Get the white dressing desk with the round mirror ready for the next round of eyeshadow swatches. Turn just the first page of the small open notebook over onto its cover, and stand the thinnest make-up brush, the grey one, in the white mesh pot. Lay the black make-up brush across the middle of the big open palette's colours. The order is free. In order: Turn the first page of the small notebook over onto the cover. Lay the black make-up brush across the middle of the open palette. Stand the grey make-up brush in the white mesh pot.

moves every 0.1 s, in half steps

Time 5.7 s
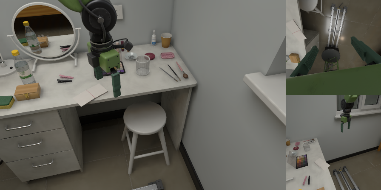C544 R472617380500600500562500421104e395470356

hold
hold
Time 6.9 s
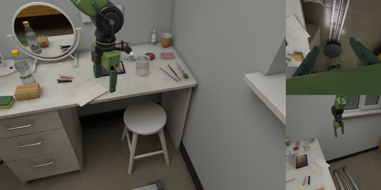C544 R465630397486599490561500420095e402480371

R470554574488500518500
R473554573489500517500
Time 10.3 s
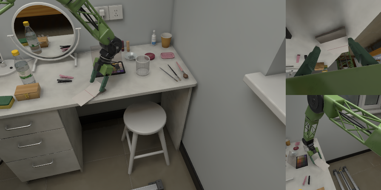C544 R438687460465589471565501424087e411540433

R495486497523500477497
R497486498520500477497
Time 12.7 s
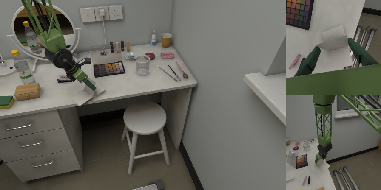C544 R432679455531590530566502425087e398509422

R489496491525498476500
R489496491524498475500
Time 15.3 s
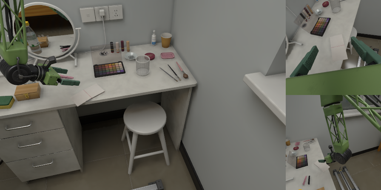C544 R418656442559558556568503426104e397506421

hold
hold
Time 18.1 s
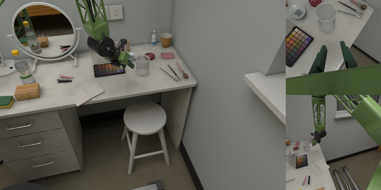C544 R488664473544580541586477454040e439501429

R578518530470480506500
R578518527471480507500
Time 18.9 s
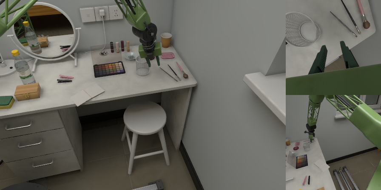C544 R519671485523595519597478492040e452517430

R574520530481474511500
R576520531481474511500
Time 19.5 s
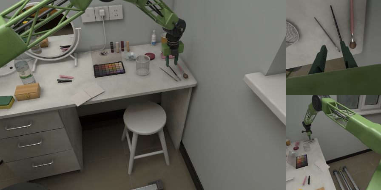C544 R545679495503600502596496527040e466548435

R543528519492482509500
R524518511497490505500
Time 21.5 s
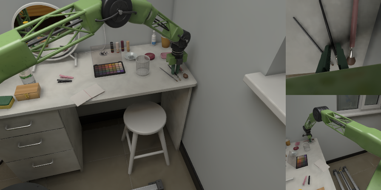C544 R550697497500600500594500534018e472572438

hold
R500504500500500500491
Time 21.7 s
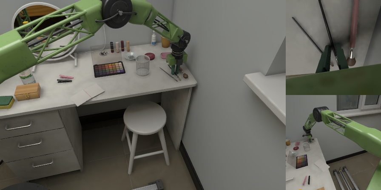C544 R550697497500600500594500534018e472572438

R500504500500500500482
hold
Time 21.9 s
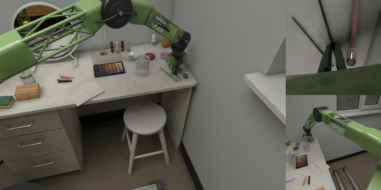C544 R550697497500600500594500535007e472572438

hold
hold
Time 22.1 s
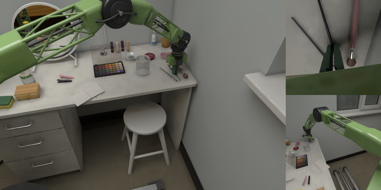C544 R550697497500600500594500534007e472572438

hold
hold
hold
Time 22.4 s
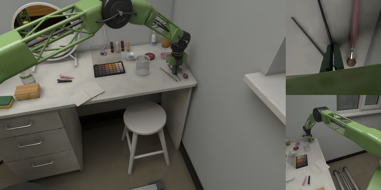C544 R550697497500600500594500534006e472572438

R500486500
R497466501502500501500
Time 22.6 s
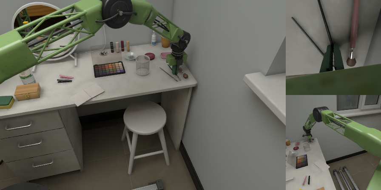C544 R550697497500600500594500534006e472572438

R486436503502488501500
R474416502500474500500
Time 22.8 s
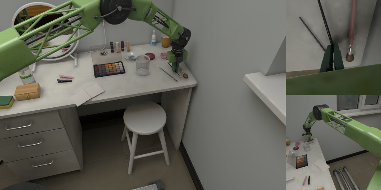C544 R549690497500600500593500538006e471566437

R459408504500468500500
R445416507499468502500
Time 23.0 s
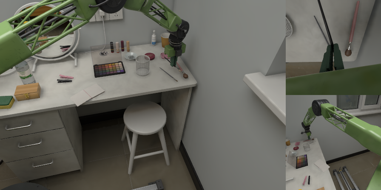C544 R545680498500600501587499549006e468555437

R432428508499466502500
R425434508500466500500
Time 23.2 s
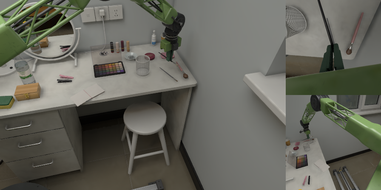C544 R538672499500600500580500559006e463545437

R418442508500468500500
R411452511499468502500
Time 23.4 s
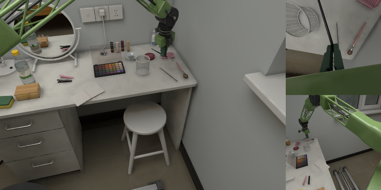C544 R529666499500600501572499569006e457535438

R407462510499466502500
R407468510500466500500
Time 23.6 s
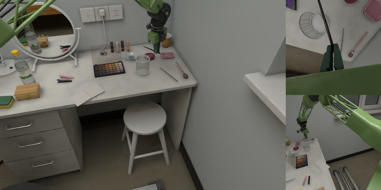C544 R519661500500600500563500578006e451527439

R404474511500466500500
R401482511499466502500
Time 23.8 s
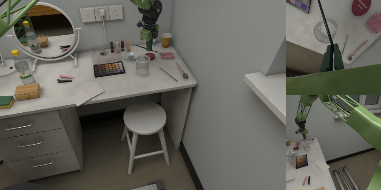C544 R508658501500600501552499585006e445520440

R401488511499468502500
R401496511499468502500
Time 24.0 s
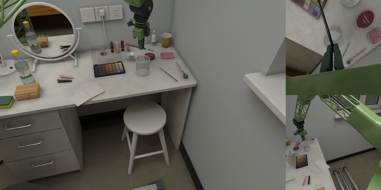C544 R498657503500600500541500591006e439515442

R400504510500466500500
R401510511500466500500
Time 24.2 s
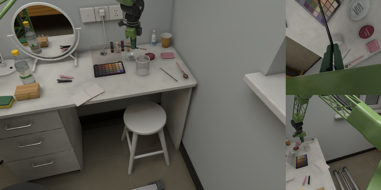C544 R487657504500600500529500596006e433511444

R402518510499468502500
R406528512499468502500
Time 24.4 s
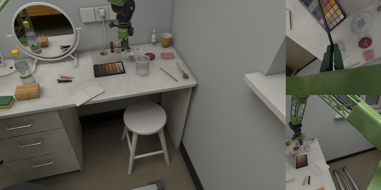C544 R476659505500600500517500599006e428509446

R410540513500466500500
R417552510500466500500
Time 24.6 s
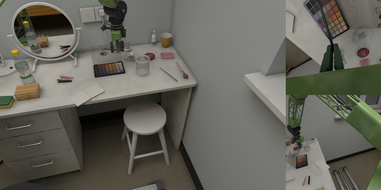C544 R466663506500600500504500600006e423509450

R431568507500466500500
R446578505500468500500
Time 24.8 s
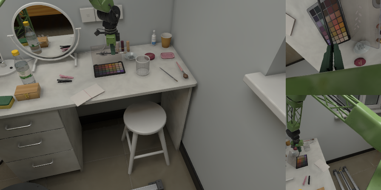C544 R460668507500600500495500600006e421511454

R469572503500474500500
R484556502501480503500
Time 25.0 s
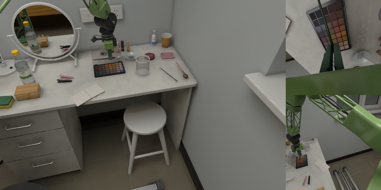C544 R454677507500600500483500599006e420516458

R496530499
R500510500500496500500
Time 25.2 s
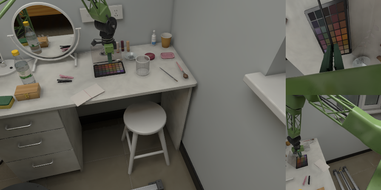C544 R453683507499600500477500597006e421519459

hold
hold
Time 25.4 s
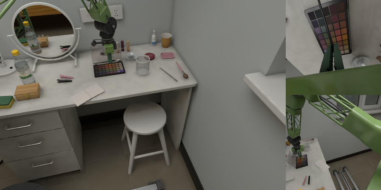C544 R453683507500600500476500597006e421519459

R500520500
R500538500
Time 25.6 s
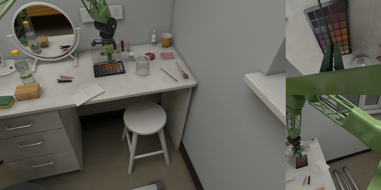C544 R453683507500600500476500597006e422520460

R502546501
R500538500
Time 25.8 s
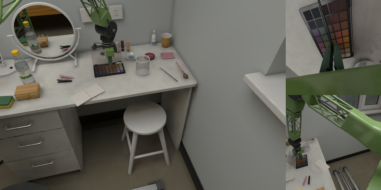C544 R453688507500600500476500597006e423524462

R500528500501500498500
R500522500
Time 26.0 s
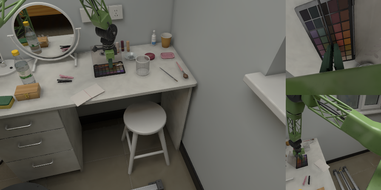C544 R453693507500600500476500597006e424527463

R500512500
R500506500500500500510
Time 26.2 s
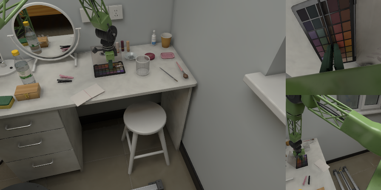C544 R453694507500600500476500597006e424528463

R500502500500500500508
hold
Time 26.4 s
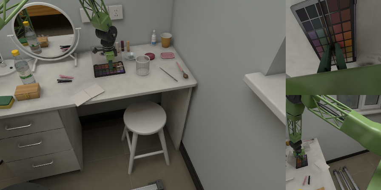C544 R453694507500600500476500597014e424528464

hold
hold
hold
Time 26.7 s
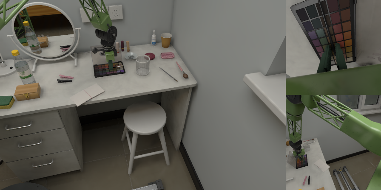C544 R454694507500600500476500597014e424528464

R500484500
R503466499499500502526
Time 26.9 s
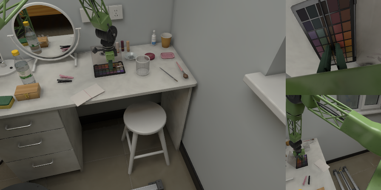C544 R453694507500600500476500597014e424527463

R518450498499506502500
R539444492500514500500
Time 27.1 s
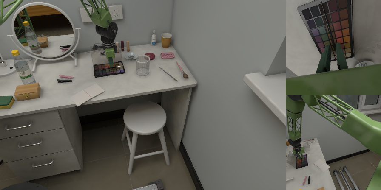C544 R455688507500600500477500597022e424524461

R559442486500522500500
R576442483500530500500
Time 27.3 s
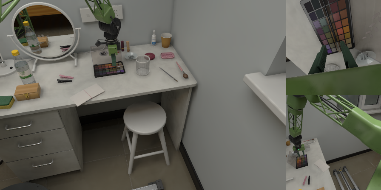C544 R461681506500600500485500599040e426520457

R585452480500532500500
R588458479500532500500
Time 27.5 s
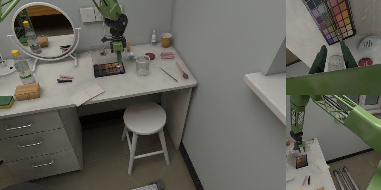C544 R471676504500600500498500600040e430518452

R590462480500532500500
R593466480498532499500
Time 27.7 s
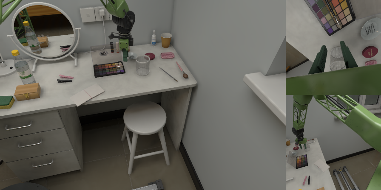C544 R480672502499600500510500600040e434517448

R594470478498530499500
R594474478500530500500
